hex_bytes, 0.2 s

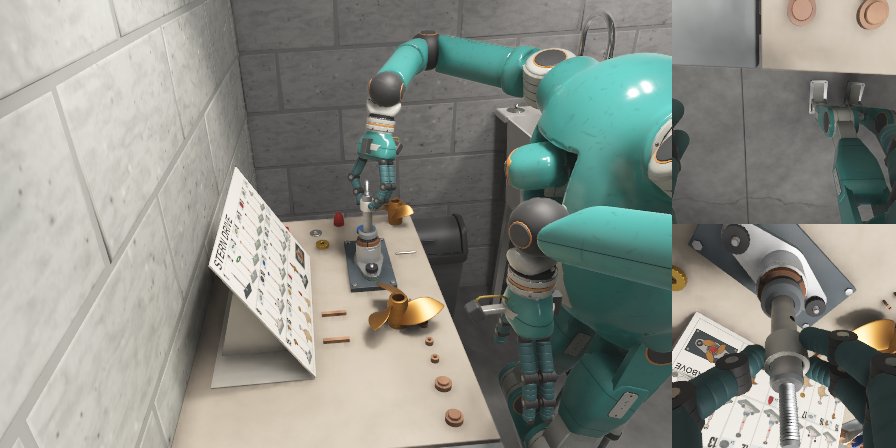R 43 486 1004, -20 95 -25, 75 -2 -66, 22, tips 0 -20 146, 12 18 147, -12 20 147. L 231 546 547, 0 100 0, -5 0 100, 126, tips 0 75 145, 12 -74 147, -12 -74 147. Base. Camera 1453, -3 47 88, 100 5 0

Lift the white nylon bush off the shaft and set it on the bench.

77F80E686800800800F1D800800800800800800800800800800800800800800800000800800800800800800800800800800800800
